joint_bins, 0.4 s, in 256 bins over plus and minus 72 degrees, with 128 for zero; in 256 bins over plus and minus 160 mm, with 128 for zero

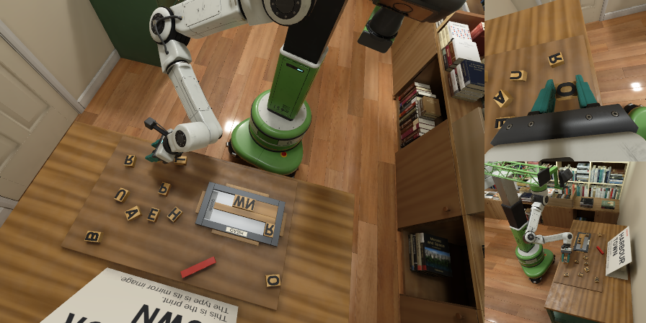R joints 82 65 -131 124 11 -103 -48, 694 -241 97, 22 -66 -72, -96 -28 -4, 41. Torso joints 573. Base. Camera 862 155 794, -38 -16 -91, -49 87 6

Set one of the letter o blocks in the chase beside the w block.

111 118 130 134 130 110 143 84 129 128 128 128
